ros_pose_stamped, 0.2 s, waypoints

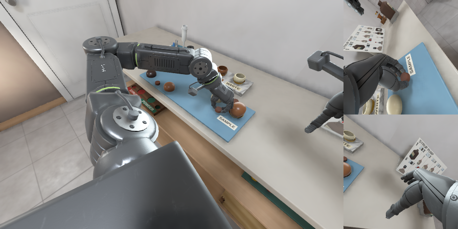R 468 74 206, 0 0 -100, 100 0 0, 81, tips 13 -10 103, 18 89 104, 3 90 105, -11 90 102, -24 88 86. L 421 299 52, 17 11 -98, -56 83 0, 19, tips 13 -23 105, 20 -55 105, 5 -53 104, -8 -34 52, -18 -34 47. Base. Camera 89 70 444, 30 56 -77, 88 -47 0
right_pose: {position: {x: 0.4677, y: 0.0741, z: 0.2062}, orientation: {x: -0.707, y: -0.707, z: 0.002, w: 0.001}}
right_gripper: {position: 0.0806}
right_thumb: {thumb_x: 0.0125, thumb_y: -0.0104, thumb_z: 0.1033}
right_index: {index_x: 0.0178, index_y: 0.0890, index_z: 0.1043}
right_middle: {middle_x: 0.0033, middle_y: 0.0896, middle_z: 0.1053}
right_ring: {ring_x: -0.0105, ring_y: 0.0899, ring_z: 0.1022}
right_little: {little_x: -0.0237, little_y: 0.0878, little_z: 0.0858}
left_pose: {position: {x: 0.4206, y: 0.2994, z: 0.0519}, orientation: {x: -0.293, y: 0.951, z: 0.027, w: 0.097}}
left_gripper: {position: 0.0186}
left_thumb: {thumb_x: 0.0126, thumb_y: -0.0226, thumb_z: 0.1047}
left_index: {index_x: 0.0202, index_y: -0.0548, index_z: 0.1054}
left_middle: {middle_x: 0.0049, middle_y: -0.0529, middle_z: 0.1045}
left_ring: {ring_x: -0.0081, ring_y: -0.0338, ring_z: 0.0519}
left_little: {little_x: -0.0175, little_y: -0.0338, little_z: 0.0469}
base: {forward: 0.0000, left: 0.0000, turn_left: 0.000}

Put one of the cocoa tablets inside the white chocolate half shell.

right_pose: {position: {x: 0.4676, y: 0.0740, z: 0.2063}, orientation: {x: -0.707, y: -0.707, z: 0.001, w: 0.001}}
left_pose: {position: {x: 0.4393, y: 0.3090, z: 0.0982}, orientation: {x: -0.346, y: 0.933, z: 0.033, w: 0.095}}
left_gripper: {position: 0.0036}
left_thumb: {thumb_x: 0.0135, thumb_y: -0.0271, thumb_z: 0.1039}
left_index: {index_x: 0.0200, index_y: -0.0514, index_z: 0.1046}
left_middle: {middle_x: 0.0049, middle_y: -0.0518, middle_z: 0.1041}
left_ring: {ring_x: -0.0081, ring_y: -0.0345, ring_z: 0.0515}
left_little: {little_x: -0.0172, little_y: -0.0339, little_z: 0.0467}
base: {forward: -0.0001, left: 0.0000, turn_left: 0.000}
